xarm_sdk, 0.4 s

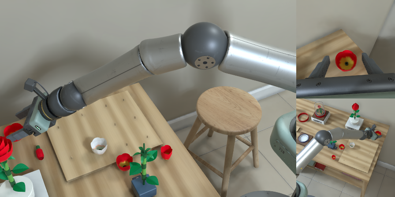R 780 -396 55, 72 -38 -57, -47 -88 0, 76. Base. Camera 759 399 849, -32 -65 -69, -90 43 1
arm.set_servo_cartesian([780.1, -395.8, 54.6, -179.6, -55.0, -28.3])
arm.set_gripper_position(591)
base.move(0.0, 0.0, 0.0)

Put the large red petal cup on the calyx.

arm.set_servo_cartesian([786.9, -398.8, 35.5, -179.6, -55.1, -28.4])
base.move(0.0, 0.3, 0.0)
